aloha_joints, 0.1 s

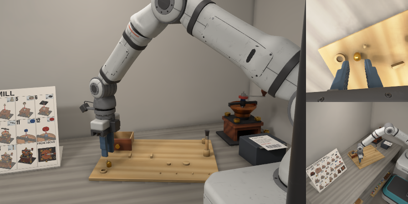R joints -37 53 83 0 44 -15, 560 379 70, 0 0 -100, 79 -61 0, 27. Torso joints 512. Base. Camera -391 449 488, 94 -23 -26, -25 -97 -3
[-0.649, 0.926, 1.445, -0.001, 0.768, -0.264, 0.25, 0.512, 0.000, 0.000, 0.000]

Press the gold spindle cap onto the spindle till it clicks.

[-0.648, 0.925, 1.447, 0.001, 0.766, -0.266, 0.25, 0.512, 0.000, 0.000, 0.000]
